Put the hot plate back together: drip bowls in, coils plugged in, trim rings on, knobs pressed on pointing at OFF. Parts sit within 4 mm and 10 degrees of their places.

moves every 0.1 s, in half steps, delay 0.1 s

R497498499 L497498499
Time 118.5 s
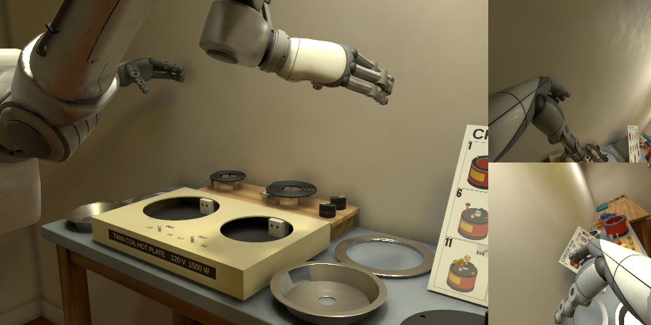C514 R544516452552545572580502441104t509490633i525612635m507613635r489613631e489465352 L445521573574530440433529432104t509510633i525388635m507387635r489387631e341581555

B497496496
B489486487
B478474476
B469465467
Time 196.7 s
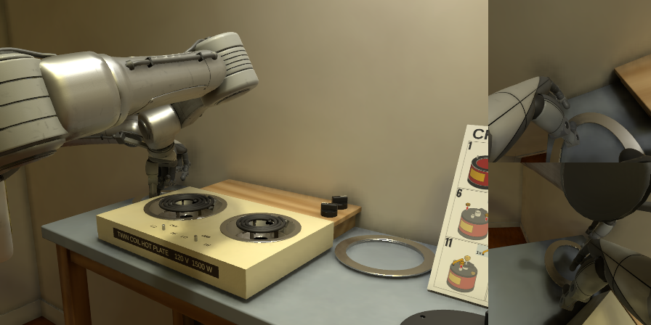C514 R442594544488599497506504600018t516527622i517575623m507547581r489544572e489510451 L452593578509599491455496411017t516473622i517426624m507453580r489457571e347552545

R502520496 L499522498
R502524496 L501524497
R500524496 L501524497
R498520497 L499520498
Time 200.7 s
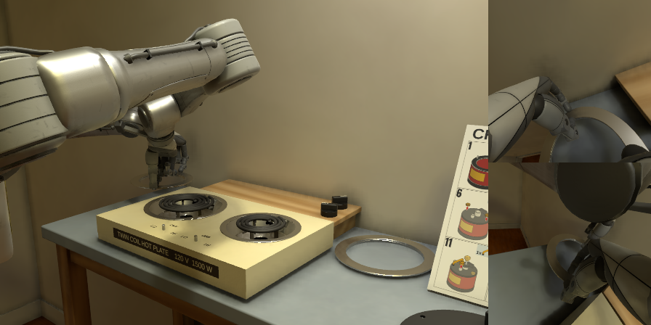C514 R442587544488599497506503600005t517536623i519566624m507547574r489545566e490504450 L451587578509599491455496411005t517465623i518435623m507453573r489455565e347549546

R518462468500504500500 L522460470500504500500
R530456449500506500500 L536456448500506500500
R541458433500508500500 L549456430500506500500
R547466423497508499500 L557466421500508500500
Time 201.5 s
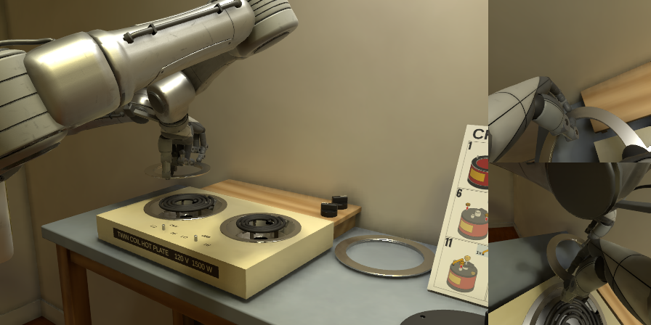C514 R456575522487599499514503599005t517536623i519566624m507547574r489545566e505488433 L468575555509599491448497415005t517465623i518435623m507453573r489455565e363547547

R550488416497510499500 L560488414500510500500e577504484
R551492418497508499500 L560490414500510500500e577502481
R551494418497508499500 L562494413500510500500
R551496418499508498500 L560496414500510500500
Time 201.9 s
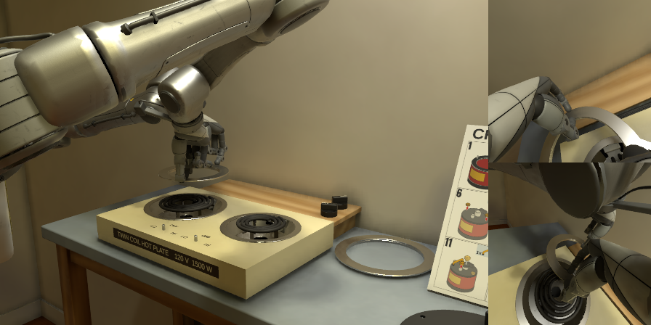C514 R468572503488599500522503598004t517536623i519566624m507547574r489545566e515481414 L482573535508599490442497419005t517465623i518434624m507453573r489455565e383548542

R551498418500508500500 L560494414500508500500
R548498417498510501500 L560496414500508500500
R549500419497510499500e524492420 L560498414500510500500
R549504419497508499500e520494420 L559502415500510500500e570496462
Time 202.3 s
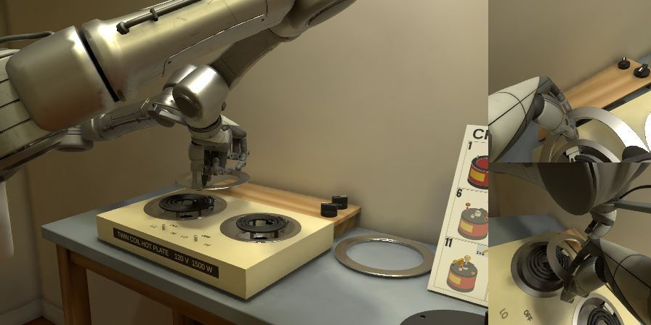C514 R478572488487599501528503596004t517536623i519567624m507547574r489545566e521480400 L494572519508599490438497422005t517465623i518435624m507453573r489455565e395548537

R547504420497508499500e519500416 L557504416499510498500e568496459
R547506420497510499500e515506413 L559506415499510498500e567496452
R548512422499510498500t501505497i500496499e514508412 L558510418500508500500
R547516423500508500500e509510415 L556512419500508500500
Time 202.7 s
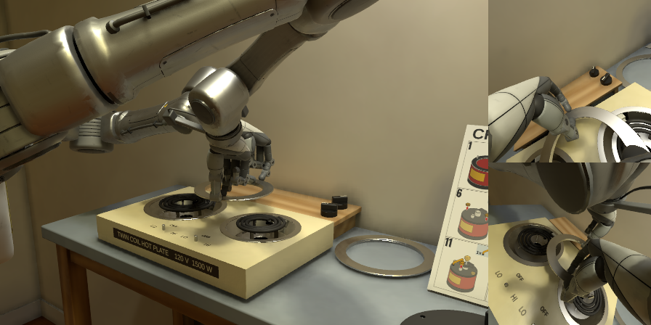C514 R490573469488599501535503594004t517536623i519567624m507547574r489545566e525480376 L509574499506599489432496427005t517465623i518434624m507453573r489455565e414547525

R539518434498506501500e506512429 L548516429501508497500
R531520446497506499500e503514447 L538520444501506497500
R516522469e503514475 L521520466499504498500
R505518485e505514490 L510516485
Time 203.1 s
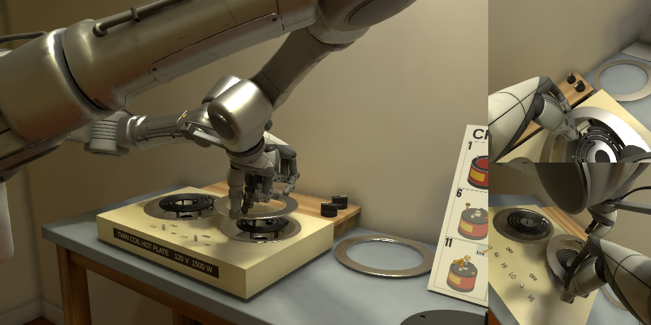C514 R498577456488599502539503592005t517536622i518567624m507547574r489545566e526482365 L518577485506599490428497430005t517465622i518435624m507453573r489455565e422548518

R500510496e503504501 L501508497
Lt500494498
Lt500494498
R497498499500502500500 Lt500494498
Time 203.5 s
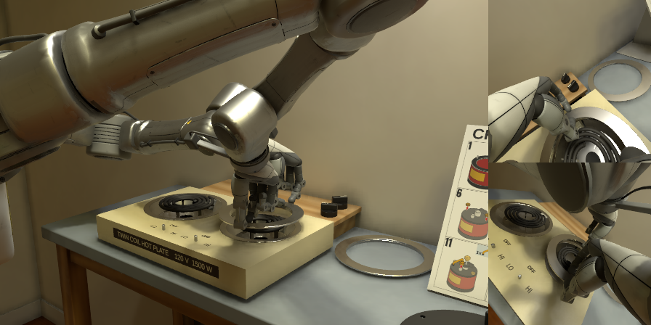C514 R499580454488599502539503592005t517536622i518567623m507547574r489545566e526483363 L520580483506599489428497431005t517465623i518435624m507453573r489455565e423549516

R497498499 Lt500494498
Lt500494498
L497498502t500494498i501503499
R496502500 L497502502t500494498
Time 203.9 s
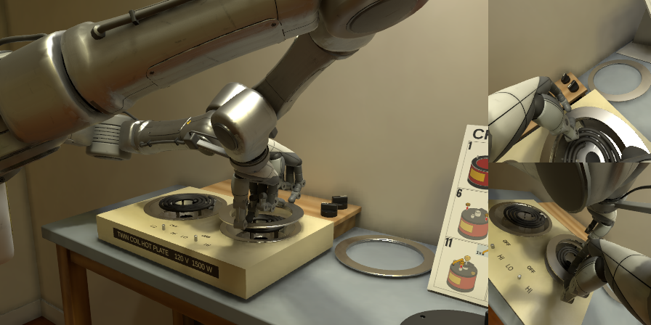C514 R499580454488599502540503592005t517536622i518567624m507547574r489545566e526483363 L520580483506599489428497431005t517465623i518435624m507453573r489455565e423549516

R496506500498500501500 L494506501501500502500t500494498
R495510499 L494510501t500494498
R495512499 L497512502t500494498
R497514499500498500500 L497512502t500494498
